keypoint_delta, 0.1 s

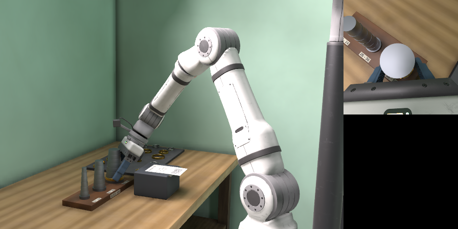R -179 423 1320, -53 83 -18, -33 0 95, 65. Base. Camera 465, 0 17 99, 100 -2 0

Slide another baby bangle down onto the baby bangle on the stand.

R500483500503501491497501506 B500500500
